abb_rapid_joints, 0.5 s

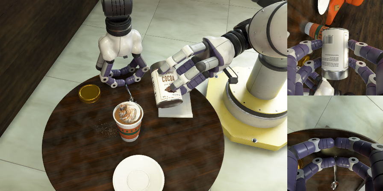R joints 101 42 -102 103 91 -81 -100, 716 -287 475, 0 0 -100, -94 35 0, 0, tips 29 -13 210, 29 10 210, -29 14 210, -29 -13 210. L joints 114 -1 -126 125 17 -103 -26, 710 -50 643, 98 -13 -15, 19 33 93, 68, tips 29 46 234, 29 -47 234, -29 -47 234, -29 47 235. Torso joints 250. Camera 1125 325 1228, -42 -50 -76, -77 64 0
T_ROB_R: MoveAbsJ [101.5,42.3,-101.7,103.0,91.0,-80.7,-99.5], vmax, fine, tool0;
T_ROB_R: g_MoveTo 0.0;
T_ROB_R: Set_thumb [29.0,-13.1,210.1];
T_ROB_R: Set_index [29.5,9.6,210.4];
T_ROB_R: Set_middle [-29.5,13.8,210.4];
T_ROB_R: Set_ring [-29.5,-12.6,209.6];
T_ROB_L: MoveAbsJ [114.3,-0.7,-125.8,125.3,16.9,-103.4,-25.9], vmax, fine, tool0;
T_ROB_L: g_MoveTo 67.8;
T_ROB_L: Set_thumb [29.5,46.5,234.1];
T_ROB_L: Set_index [29.5,-46.9,234.5];
T_ROB_L: Set_middle [-29.5,-46.8,234.0];
T_ROB_L: Set_ring [-29.5,47.1,234.6];
Set_torso [250.1];

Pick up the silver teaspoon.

T_ROB_R: g_MoveTo 26.3;
T_ROB_R: Set_thumb [29.6,-26.1,212.1];
T_ROB_R: Set_index [29.5,25.7,211.0];
T_ROB_R: Set_middle [-29.5,24.1,211.1];
T_ROB_R: Set_ring [-29.5,-25.6,211.1];
T_ROB_L: MoveAbsJ [114.3,-0.8,-125.9,125.2,16.9,-103.5,-25.9], vmax, fine, tool0;
T_ROB_L: g_MoveTo 53.1;
T_ROB_L: Set_thumb [29.4,36.8,232.1];
T_ROB_L: Set_index [29.5,-31.2,231.1];
T_ROB_L: Set_middle [-29.5,-31.5,231.0];
T_ROB_L: Set_ring [-29.5,30.6,230.8];
